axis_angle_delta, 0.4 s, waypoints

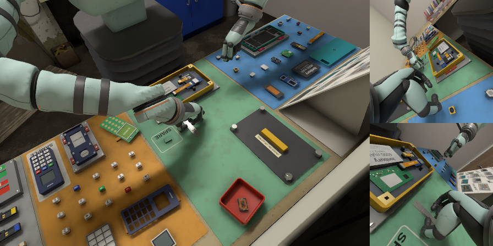R 461 -56 -2, 0 0 -100, 3 100 0, 11, tips 14 23 90, 15 56 92, 5 36 62. L 376 165 70, 0 0 -100, -26 97 0, 9, tips 14 -24 90, 15 -55 92, 5 -36 62. Base. Camera 771 -242 500, -53 28 -80, 57 82 -9

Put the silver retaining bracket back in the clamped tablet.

right position: 0.0 0.0 -0.1; gripper: 0.3; thumb: 0.0 0.5 0.0; index: 0.0 -0.5 0.0; middle: 0.0 0.0 0.0
left position: 0.0 0.0 0.0; gripper: 0.9; thumb: 0.0 0.0 0.0; index: 0.0 0.1 0.0; middle: 0.0 0.0 -0.1
base: 0.0 0.0 0.0
